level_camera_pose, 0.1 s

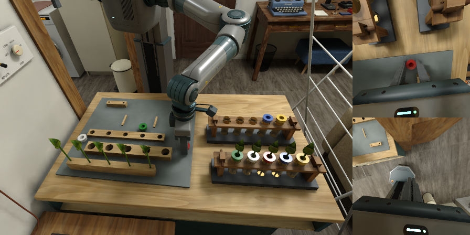R -532 226 945, 0 100 0, -90 0 43, 2. L 3 581 426, 0 100 0, -9 0 -100, 33. Base. Camera 1485, -4 71 70, 100 5 0
R367556486500600500410500543002 L501645357500600500491500400033 B500500500

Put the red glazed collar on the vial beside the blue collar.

R367556486500600500410500543006 L501643357500600501491501400030
